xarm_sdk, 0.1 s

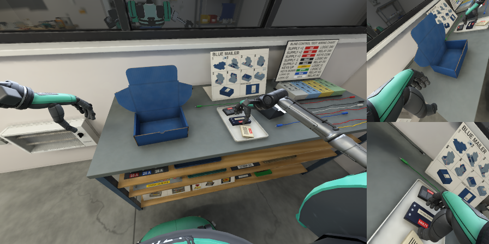R 532 -428 41, -1 -1 -100, 100 -1 -1, 59, tips 15 10 124, 21 84 125, 4 84 125, -12 85 122, -27 87 109. L 475 263 187, -7 -11 -99, -82 57 0, 50, tips 15 -15 125, 21 -80 125, 4 -80 125, -12 -80 122, -27 -82 109. Base. Head -12 41. Camera 116 -17 497, 68 -15 -72, -20 -98 2
right.set_servo_cartesian([532.0, -427.8, 40.5, -179.4, 0.4, 89.3])
right.set_gripper_position(525)
right.move_thumb(15.2, 9.7, 123.9)
right.move_index(21.1, 83.8, 124.8)
right.move_middle(3.9, 84.1, 125.1)
right.move_ring(-12.4, 84.7, 121.7)
right.move_little(-27.0, 86.9, 108.7)
left.set_servo_cartesian([474.7, 262.9, 187.1, -179.8, -7.7, -124.7])
left.set_gripper_position(443)
left.move_thumb(14.7, -14.7, 124.5)
left.move_index(20.8, -79.7, 125.3)
left.move_middle(3.9, -79.8, 125.2)
left.move_ring(-12.1, -80.3, 121.6)
left.move_little(-27.4, -82.0, 109.1)
base.move(0.0, 0.0, 0.0)
head.move(-11.5, 41.3)

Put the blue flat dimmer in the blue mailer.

right.set_servo_cartesian([532.1, -427.7, 23.2, -179.5, 0.3, 89.4])
right.set_gripper_position(524)
right.move_thumb(15.3, 10.5, 123.9)
right.move_index(21.1, 83.6, 124.8)
right.move_middle(3.9, 83.5, 125.1)
right.move_ring(-12.4, 84.9, 121.7)
right.move_little(-27.1, 87.0, 108.7)
left.set_servo_cartesian([474.4, 262.9, 187.2, -179.8, -7.7, -124.7])
left.move_thumb(14.6, -14.7, 124.5)
left.move_middle(3.9, -80.2, 125.2)
left.move_ring(-12.1, -80.1, 121.6)
left.move_little(-27.5, -82.6, 109.3)
base.move(-0.1, 0.0, 0.0)
